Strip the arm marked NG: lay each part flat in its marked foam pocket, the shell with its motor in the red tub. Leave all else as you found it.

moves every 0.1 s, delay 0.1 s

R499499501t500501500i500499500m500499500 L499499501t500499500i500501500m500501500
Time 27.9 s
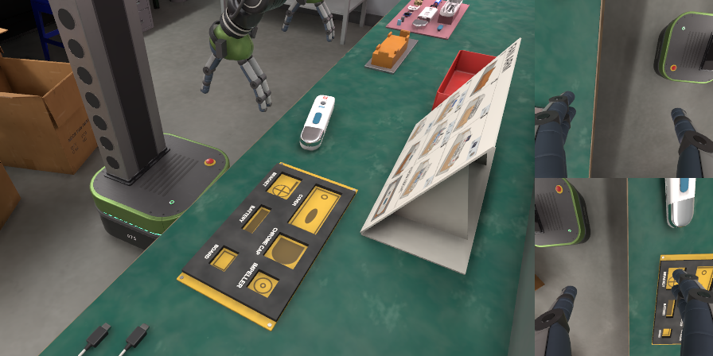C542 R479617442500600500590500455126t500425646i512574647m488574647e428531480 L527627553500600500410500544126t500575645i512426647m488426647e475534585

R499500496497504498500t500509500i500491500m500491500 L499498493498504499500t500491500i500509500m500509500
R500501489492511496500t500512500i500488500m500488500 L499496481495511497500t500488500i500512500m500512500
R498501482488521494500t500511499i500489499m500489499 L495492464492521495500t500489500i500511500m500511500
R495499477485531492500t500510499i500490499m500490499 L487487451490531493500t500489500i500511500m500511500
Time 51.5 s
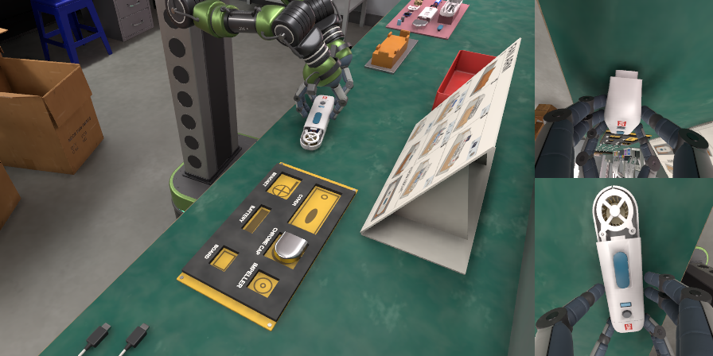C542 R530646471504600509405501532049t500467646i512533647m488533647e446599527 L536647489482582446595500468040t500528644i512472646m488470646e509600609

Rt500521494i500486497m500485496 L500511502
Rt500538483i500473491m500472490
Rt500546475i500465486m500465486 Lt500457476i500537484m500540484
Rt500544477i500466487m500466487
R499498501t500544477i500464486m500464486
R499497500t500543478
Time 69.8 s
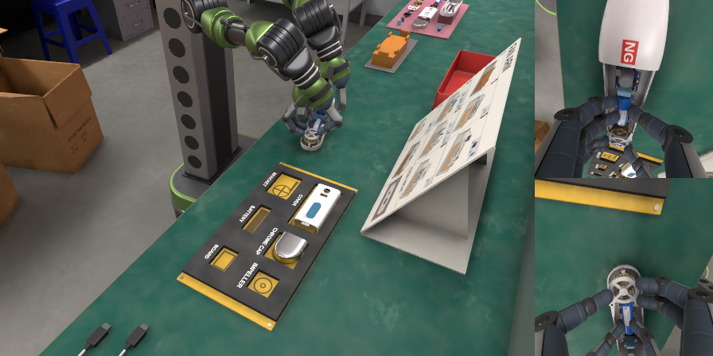C542 R523647449505600508405503530026t500479629i512522631m488522631e456600521 L530647467481595476595512472010t500513644i512483646m488488645e513590571

L499496501
Rt500520487i500482491m500482491
R500498502 Lt500497499
Rt500521486i500481490m500481490 Lm500501500
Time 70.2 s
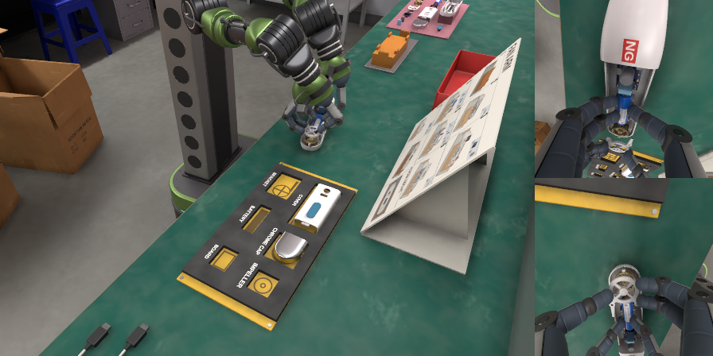C542 R523645448505600508405503531026t500479629i512522631m488522631e457601521 L530647467480595477595512471009t500513644i512485646m488488645e513590571

Li500503499
R499498500t500522485i500480489 Lt500499500i500502499
R497491496 Lt500500501i500501500m500499501
R495483490m500480489
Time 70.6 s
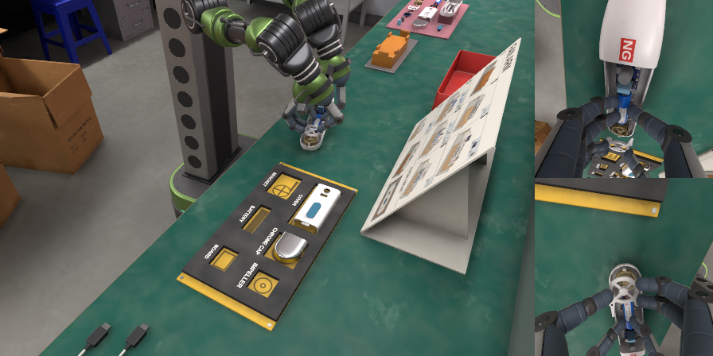C542 R523645448505600508405502531026t500479629i512522631m488522631e457600521 L530646467480595476595512471008t500513644i512485646m488489645e513590571

R490482478499503501500t500523484i500479488
R484487466498506502500
R479496455497508502500t500524483i500478488m500479488 Lt500500499
R476502449497509502500 Lm500499500
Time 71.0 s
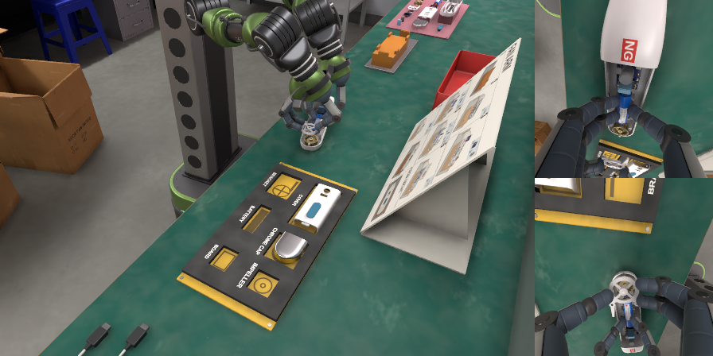C542 R519640439504600507406502535026t500479629i512522631m488522631e460601515 L530646467480595476595512471009t500513645i512486646m488488646e513590571

R474505446496509503500 Lt500501500i500499500
R474506445496509503500t500525482i500477487m500478487 Li500501500
R475508447496509503500 Lm500499500
R477512452496509503500t500526481i500477486m500477487 Lt500502501i500499501m500498501
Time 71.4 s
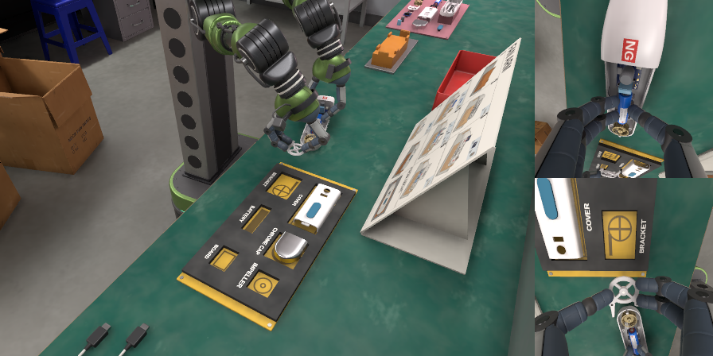C542 R510642420502600503410501545026t500479629i512522631m488522631e464600505 L530646467480595476595512471010t500514645i512486646m488487646e513590571

R483520466 Lm500498500
R490522481498503501500
R496515493 Li500499501
hold
